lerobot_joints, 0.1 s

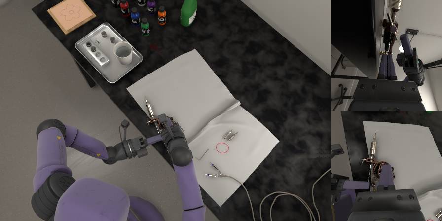R joints 58 0 -65 74 -132 42 -26, 436 181 58, 36 74 -57, 93 -22 31, 0. L joints 37 62 -90 105 -87 -54 53, 380 166 17, 93 -37 0, 1 3 100, 1. Torso joints 272. Camera 222 -39 1034, 23 25 -94, 75 -67 1
{"right_j1.pos": 58.1, "right_j2.pos": -0.1, "right_j3.pos": -64.7, "right_j4.pos": 73.8, "right_j5.pos": -132.4, "right_j6.pos": 42.3, "right_j7.pos": -25.9, "right_grip.pos": 0, "left_j1.pos": 37.3, "left_j2.pos": 61.8, "left_j3.pos": -89.6, "left_j4.pos": 104.6, "left_j5.pos": -87.2, "left_j6.pos": -54.1, "left_j7.pos": 53.5, "left_grip.pos": 1, "t1.pos": 272.3}

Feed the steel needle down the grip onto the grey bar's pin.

{"right_j1.pos": 58.1, "right_j2.pos": -0.1, "right_j3.pos": -64.7, "right_j4.pos": 73.8, "right_j5.pos": -132.4, "right_j6.pos": 42.3, "right_j7.pos": -25.9, "right_grip.pos": 0, "left_j1.pos": 37.5, "left_j2.pos": 62.0, "left_j3.pos": -89.5, "left_j4.pos": 104.1, "left_j5.pos": -87.6, "left_j6.pos": -53.8, "left_j7.pos": 54.4, "left_grip.pos": 0, "t1.pos": 272.3}
